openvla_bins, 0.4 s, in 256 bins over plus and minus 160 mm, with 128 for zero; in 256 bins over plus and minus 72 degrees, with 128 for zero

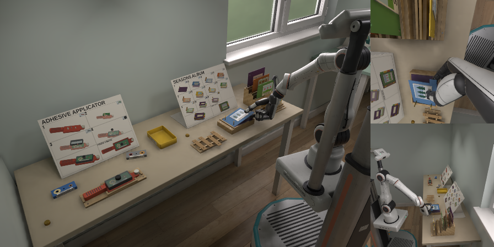R 375 -59 1632, -93 31 22, 38 74 56, 4, tips 21 49 176, 23 84 178, 9 65 93, -14 61 83, -32 59 75. Base. Camera 924, -4 -84 -54

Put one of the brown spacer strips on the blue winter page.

135 128 128 128 128 128 5 128 129 128 128 127 128 128 127 133 128 126 134 129 126 132 128 128 128
